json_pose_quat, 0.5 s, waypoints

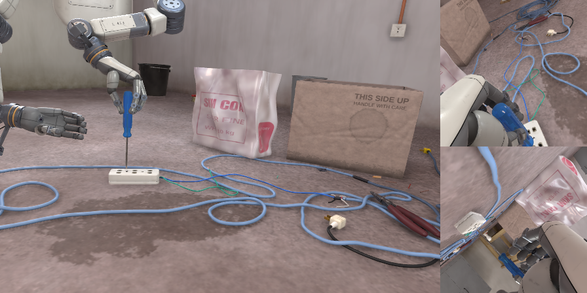R 391 -26 122, 74 67 3, -64 72 -28, 50, tips 15 14 124, 21 79 125, 4 79 125, -12 80 122, -27 82 109. L 430 122 196, 28 6 -96, -5 -100 -8, 10, tips 15 -34 123, 21 -58 126, 3 -61 124, -13 -52 122, -28 -55 109. Camera 1246 157 329, -93 25 -26, 24 97 7
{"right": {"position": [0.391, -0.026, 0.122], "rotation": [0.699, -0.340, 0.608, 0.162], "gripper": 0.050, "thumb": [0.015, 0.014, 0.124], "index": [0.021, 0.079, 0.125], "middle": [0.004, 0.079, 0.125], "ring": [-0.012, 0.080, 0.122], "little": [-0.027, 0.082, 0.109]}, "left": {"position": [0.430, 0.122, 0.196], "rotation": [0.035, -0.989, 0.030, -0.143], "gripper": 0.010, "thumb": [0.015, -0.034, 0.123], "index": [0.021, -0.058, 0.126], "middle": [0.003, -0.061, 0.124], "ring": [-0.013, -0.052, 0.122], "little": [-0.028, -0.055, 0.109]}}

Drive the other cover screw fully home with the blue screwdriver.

{"right": {"thumb": [0.015, 0.014, 0.125], "middle": [0.004, 0.080, 0.125]}, "left": {"rotation": [0.049, -0.989, -0.043, -0.136], "gripper": 0.001, "thumb": [0.015, -0.063, 0.110], "index": [0.020, -0.043, 0.120], "middle": [0.005, -0.044, 0.115], "little": [-0.028, -0.056, 0.109]}}
